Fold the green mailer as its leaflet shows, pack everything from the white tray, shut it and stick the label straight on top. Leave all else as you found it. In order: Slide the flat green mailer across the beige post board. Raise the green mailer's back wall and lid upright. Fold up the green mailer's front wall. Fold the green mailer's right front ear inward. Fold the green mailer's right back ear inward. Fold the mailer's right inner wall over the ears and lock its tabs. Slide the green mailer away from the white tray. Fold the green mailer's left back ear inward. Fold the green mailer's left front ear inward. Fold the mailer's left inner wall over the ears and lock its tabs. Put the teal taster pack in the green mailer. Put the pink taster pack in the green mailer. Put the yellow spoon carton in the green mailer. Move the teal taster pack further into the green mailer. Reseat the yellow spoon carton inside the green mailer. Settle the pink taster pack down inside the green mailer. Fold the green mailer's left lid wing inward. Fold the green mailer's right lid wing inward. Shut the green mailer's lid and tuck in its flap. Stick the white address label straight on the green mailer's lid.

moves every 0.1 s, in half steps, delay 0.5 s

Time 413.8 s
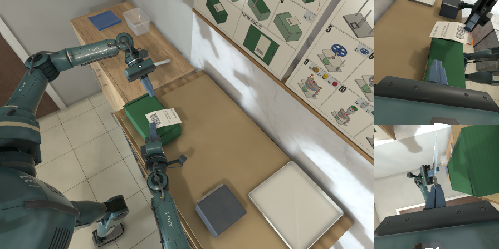C558 R471666353478507597503600494000e503656227 L472670386546561435419500442000e377642394

R501504498 L504502495
R498520499495500506500 L526510467
R497538500489500514500 L547520437
R494548501486500517500 L555528426
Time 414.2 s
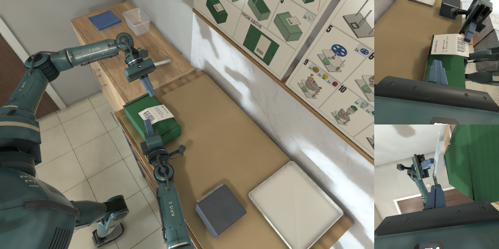C558 R467669357465507593504600494000e501658232 L472670386546561435419500442000e377642394

R494544501488500516500 L549532434
R496528499 L529540459500502500500
R500510500498500503500 L510544485e508506499
L501538498e498502499
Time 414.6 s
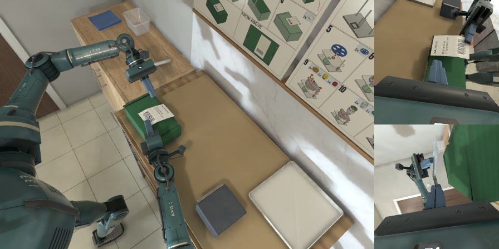C558 R467671357465508593503600493000e501659232 L474671383547560435419500442000e378643394

L500524500e498504499
L498514499
L497512500502500501500
hold
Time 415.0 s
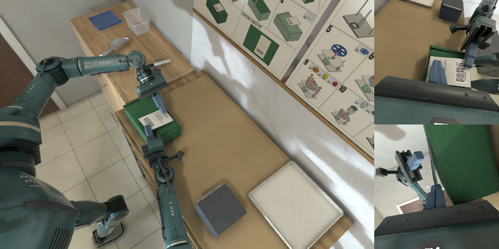C558 R466679357464511592492599485000e500662233 L484678370546561435418500442000e384647393

R500500500500500500510
R500500500500500500509
hold
hold
